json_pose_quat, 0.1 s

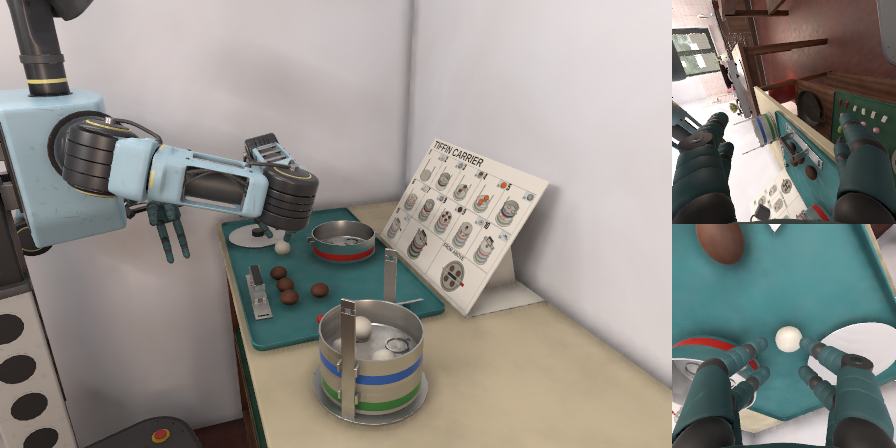R 473 -45 72, 22 11 -97, -43 90 0, 32, tips 19 -24 131, 19 24 131, -19 24 131, -19 -24 131. L 218 6 107, -20 -89 -42, 27 36 -89, 112, tips 19 66 131, 19 -66 131, -19 -66 131, -19 66 131. Base. Camera -61 -971 523, 56 74 -38, 79 -61 -1
{"right": {"position": [0.473, -0.045, 0.072], "rotation": [0.121, -0.221, 0.967, 0.028], "gripper": 0.032, "thumb": [0.019, -0.024, 0.131], "index": [0.019, 0.024, 0.131], "middle": [-0.019, 0.024, 0.131], "ring": [-0.019, -0.024, 0.131]}, "left": {"position": [0.218, 0.006, 0.107], "rotation": [0.009, -0.170, -0.826, 0.538], "gripper": 0.112, "thumb": [0.019, 0.066, 0.131], "index": [0.019, -0.066, 0.131], "middle": [-0.019, -0.066, 0.131], "ring": [-0.019, 0.066, 0.131]}, "base": [0.000, 0.000, 0.000]}

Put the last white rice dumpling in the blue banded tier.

{"right": {"position": [0.476, -0.036, 0.070], "rotation": [0.126, -0.223, 0.966, 0.029], "index": [0.019, 0.023, 0.131], "middle": [-0.019, 0.024, 0.132]}, "left": {"rotation": [0.009, -0.170, -0.825, 0.538]}}
